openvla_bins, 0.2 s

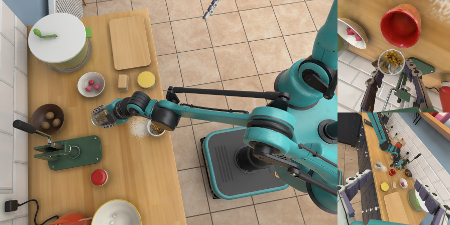R 64 -339 785, -49 85 19, -86 -42 -29, 116. L -275 24 971, -69 20 69, 51 82 26, 49. Camera 1015, 0 -29 -96

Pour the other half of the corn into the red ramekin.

128 128 128 128 128 128 255 131 127 129 114 106 135 88
